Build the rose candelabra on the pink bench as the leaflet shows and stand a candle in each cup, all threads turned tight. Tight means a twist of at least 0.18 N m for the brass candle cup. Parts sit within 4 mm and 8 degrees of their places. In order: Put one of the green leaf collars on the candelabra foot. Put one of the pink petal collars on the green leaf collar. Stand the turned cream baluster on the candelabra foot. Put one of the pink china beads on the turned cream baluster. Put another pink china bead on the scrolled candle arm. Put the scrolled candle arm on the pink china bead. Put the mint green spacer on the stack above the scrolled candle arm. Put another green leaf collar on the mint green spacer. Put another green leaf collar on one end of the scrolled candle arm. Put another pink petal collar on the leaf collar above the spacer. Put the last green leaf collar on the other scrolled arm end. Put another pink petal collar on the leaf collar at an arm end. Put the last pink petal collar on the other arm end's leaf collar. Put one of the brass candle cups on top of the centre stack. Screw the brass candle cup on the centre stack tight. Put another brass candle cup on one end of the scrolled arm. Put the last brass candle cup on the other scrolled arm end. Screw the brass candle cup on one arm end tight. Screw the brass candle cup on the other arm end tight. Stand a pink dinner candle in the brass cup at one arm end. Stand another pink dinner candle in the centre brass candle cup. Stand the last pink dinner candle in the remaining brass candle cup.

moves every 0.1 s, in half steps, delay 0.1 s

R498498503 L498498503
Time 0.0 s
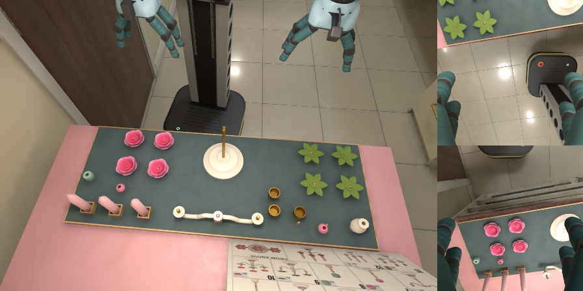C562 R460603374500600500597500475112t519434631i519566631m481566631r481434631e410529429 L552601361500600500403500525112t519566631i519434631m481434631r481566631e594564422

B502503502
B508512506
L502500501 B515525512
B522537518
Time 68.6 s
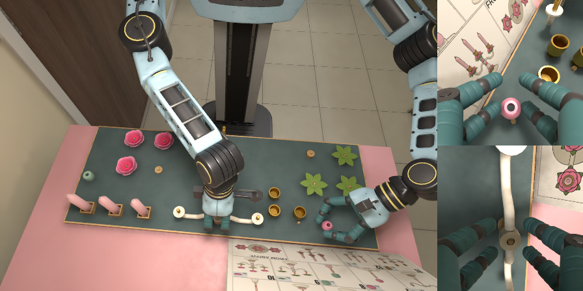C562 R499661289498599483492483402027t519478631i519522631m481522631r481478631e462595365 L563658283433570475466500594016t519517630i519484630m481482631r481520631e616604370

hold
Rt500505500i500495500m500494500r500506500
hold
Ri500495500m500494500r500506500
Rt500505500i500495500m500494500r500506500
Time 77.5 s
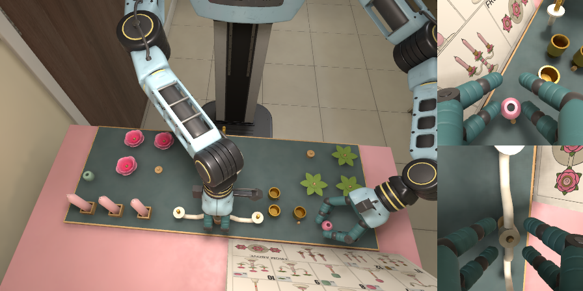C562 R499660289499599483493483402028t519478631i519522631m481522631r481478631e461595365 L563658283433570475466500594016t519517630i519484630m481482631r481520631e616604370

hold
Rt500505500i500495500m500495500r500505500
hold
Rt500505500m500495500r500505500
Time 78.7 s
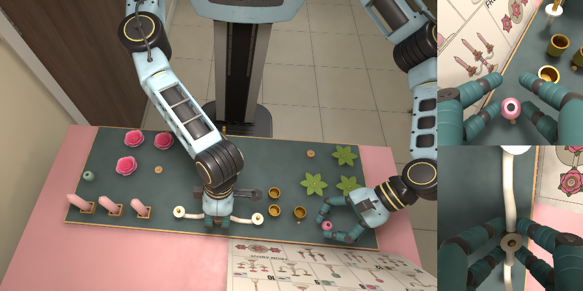C562 R499661289499598483493483402009t519488632i519513632m481512632r481488632e461595365 L563658283433570475466500594016t519517630i519484630m481482631r481520631e616604370

R497490505i500496498
R497480505i500496498
R497468505
R498460503i500495498
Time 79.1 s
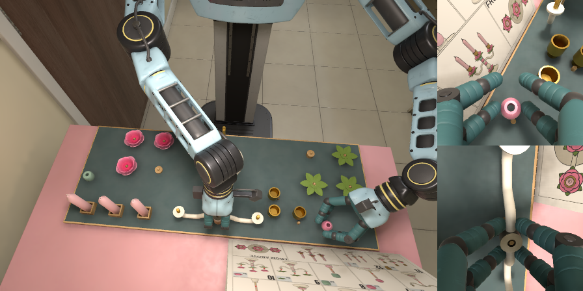C562 R499659289499598483493483402007t519489631i519513631m481512631r481488631e460594365 L563658283432570475466500594016t519517630i519484630m481482631r481520631e616604370

R499456504t500503499
R498462503
R498474503
hold
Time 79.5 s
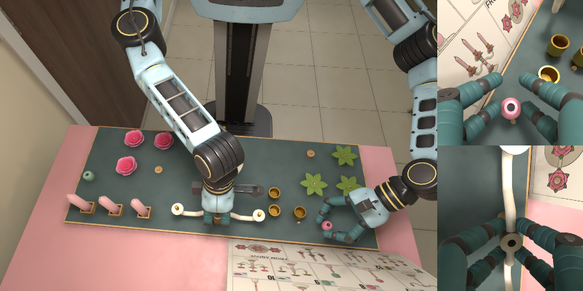C562 R499653289499598483493482402007t519489631i519512631m481512631r481488631e459591364 L563658283432570475466500594016t519517630i519484630m481482631r481520631e616604370

hold
hold
R495482518
R491466535
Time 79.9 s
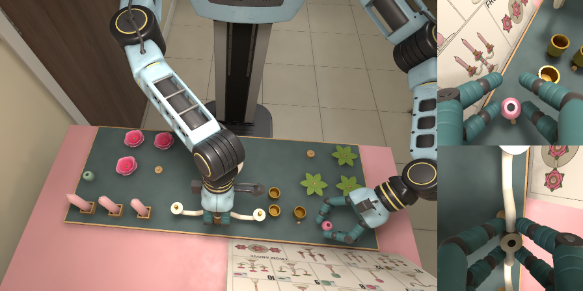C562 R499652290499598483493483402007t519489631i519512631m481512631r481488631e458591364 L563658283432570475466500594016t519517630i519484630m481482631r481520631e616604370

R485442558
R484426574
R481416589
R479414597
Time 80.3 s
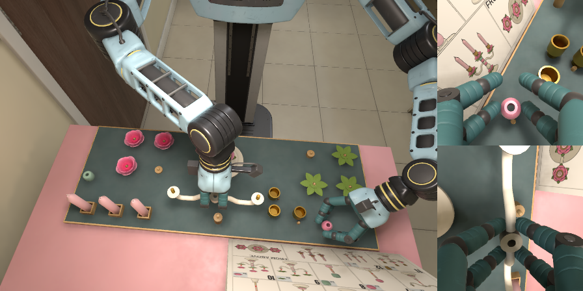C562 R497641300499598482493481402007t519489631i519512631m481512631r481488631e444587365 L563658283432570475466500594016t519517630i519484630m481482631r481520631e616604370

R478416603
R477422605
R478430603
R479438597
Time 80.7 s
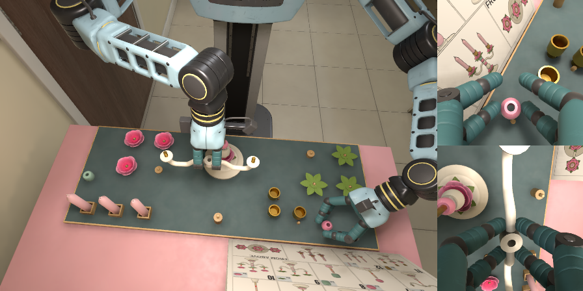C562 R494628317499598481493481402007t519489631i519512631m481512631r481488631e431582369 L563658283432569475466500594016t519517630i519484630m481482631r481520631e616604370

R482452582504498501500
R486464563
R491480538
R495490518
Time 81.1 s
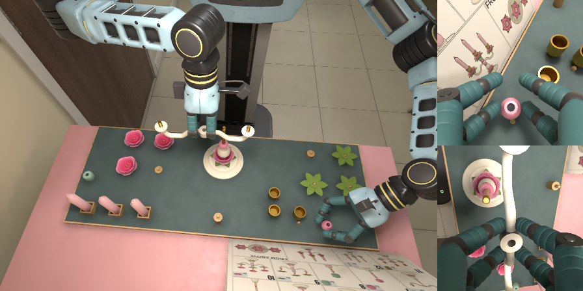C562 R491622328499598482494482402007t519489631i519512631m481512631r481488631e425580373 L563658283432570475466500594016t519517630i519484630m481482631r481520631e615604370

hold
hold
hold
hold
R514498507
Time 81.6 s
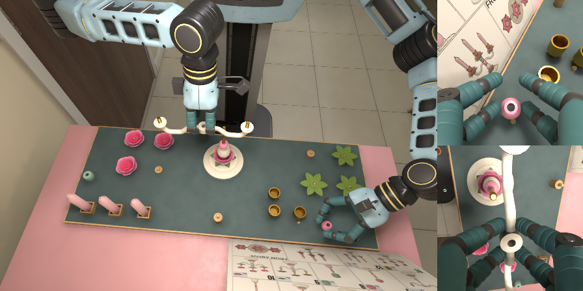C562 R491621329499599483494483402007t519489631i519512631m481512631r481488631e424580373 L563658283433570475466500594016t519517630i519484630m481482631r481520631e616604370

R530500513
R546502517
R554502517
R549502517
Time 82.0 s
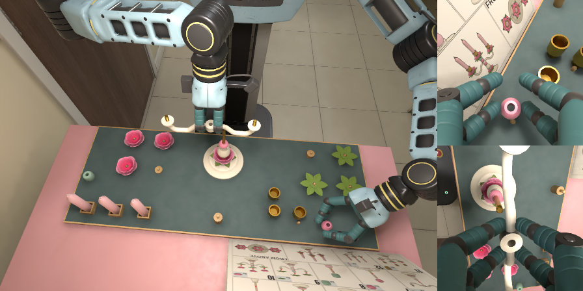C562 R498622330499599483494483402007t519489631i519512631m481512631r481488631e429580370 L563658283433570475466500594016t519517630i519484630m481482631r481520631e616604370

R537502513
R522506510
R508510506498500499500
R502514504
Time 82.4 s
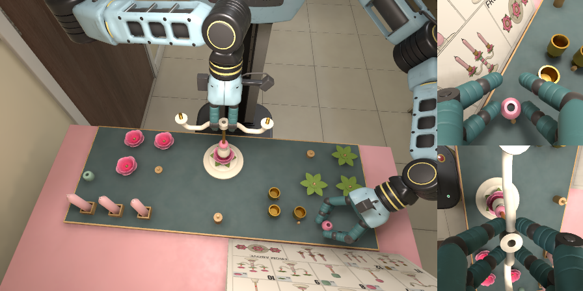C562 R503623332499599483494483402007t519489631i519512631m481512631r481488631e433580368 L563658283433570475466500594016t519517630i519484630m481482631r481520631e616604370

R498516503
hold
hold
hold
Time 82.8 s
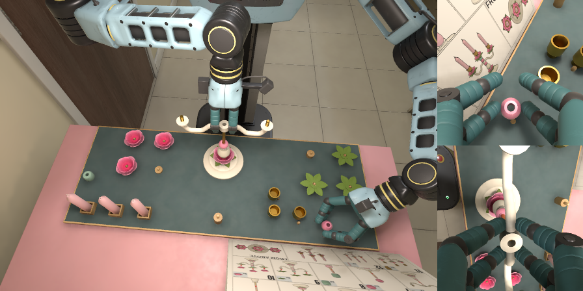C562 R503625332499598483494483402007t519489631i519512631m481512631r481488631e432581369 L563658283433570475466500594016t519517630i519484630m481482631r481520631e616604370

hold
R499524502
R499550502t500502499i500496499m500495498r500505498
R498576503i500497499
R498582503m500496498
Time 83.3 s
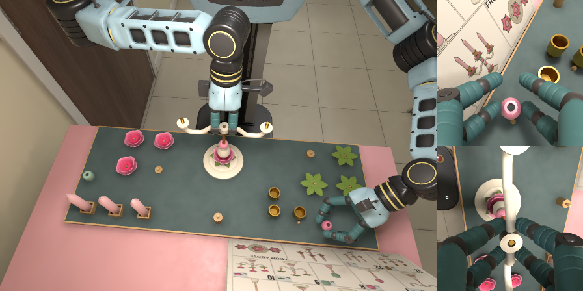C562 R503630332499598483494483402008t519489631i519513631m481512631r481488631e432584369 L563658283433570475466500594016t519517630i519484630m481482631r481520631e616604370

R498568503r500504498
R499548504t500501500i500498499m500497499r500503499
R499526504i500499500m500499500r500501500
Rt500499500i500501500m500501500r500499500
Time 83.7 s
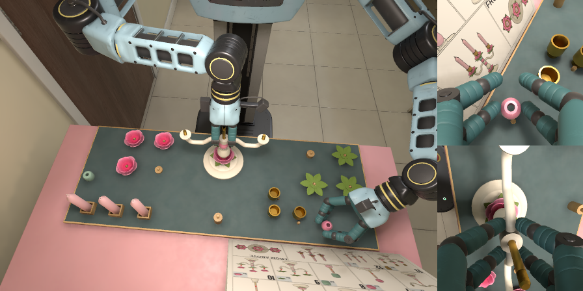C562 R503642332499598483494483402009t519488631i519513631m481513631r481488631e432588369 L563658283433570475466500594016t519517630i519484630m481482631r481520631e616604370

Rt500497500i500503500m500503500r500497500
Rt500494500i500505500m500505500r500495500
Rt500491500i500509500m500509500r500491500
Rt500493500i500506500m500507500
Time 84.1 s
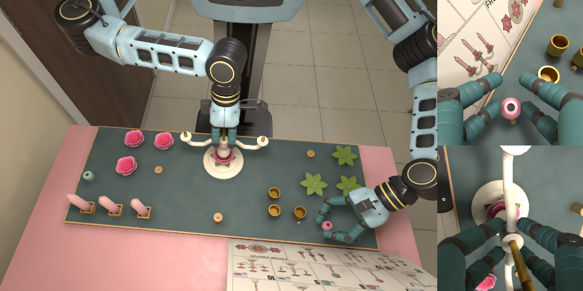C562 R503642332499598483494482402016t519484631i519516631m481516632r481485632e432588369 L563658283433570475466500594016t519517630i519484630m481482631r481520631e616604370

Rm500504500r500495500
hold
hold
L497496505
L486486517500508500500
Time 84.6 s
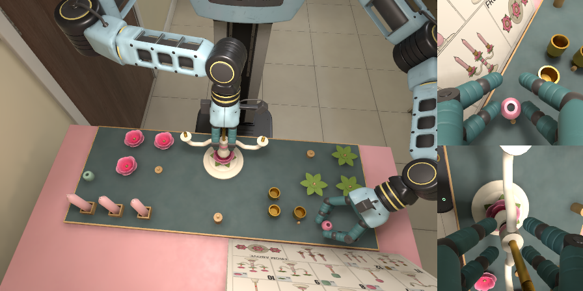C562 R503642332499598483494483402026t519479631i519521631m481521632r481479632e432588369 L563658283433570475466500594016t519517630i519484630m481482631r481520631e616604370

R499496502 L471474531500516500500
R499478502 L451458551500528500500
R499458502 L437444568500536500500
R498440503 L426436580500542500500
